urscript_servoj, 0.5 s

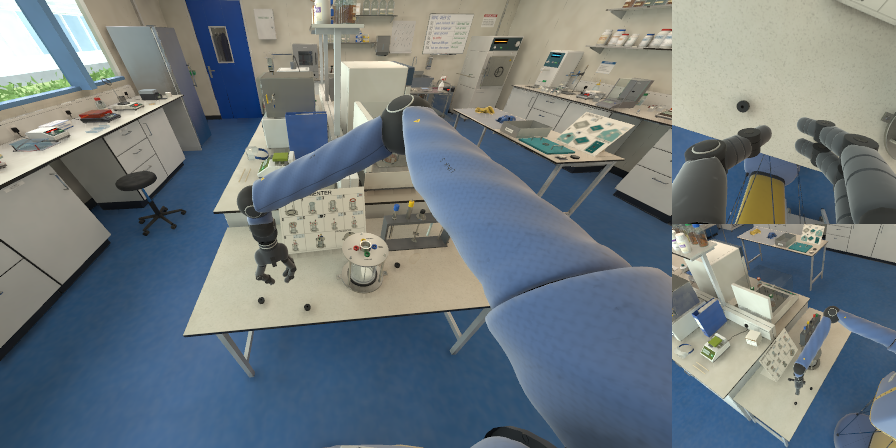R joints 99 2 -118 96 -63 6 -103, 682 144 929, -1 -2 -100, 28 -96 2, 31, tips 0 -28 176, 15 26 178, -15 26 178. Torso joints 812. Base. Camera 143 -12 1637, 76 -9 -65, -12 -99 0
servoj([1.7245, 0.0423, -2.0589, 1.6765, -1.0992, 0.1057, -1.8054])
rq_move(202)
set_thumb([0.000, -0.028, 0.176])
set_index([0.015, 0.026, 0.178])
set_middle([-0.015, 0.026, 0.178])
set_torso([0.812])
set_base([0.000, 0.000, 0.0000])

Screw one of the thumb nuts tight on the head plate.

servoj([1.6411, -0.1203, -2.1138, 1.5322, -1.0239, 0.0885, -1.9831])
rq_move(203)
set_base([0.000, 0.000, 0.0002])
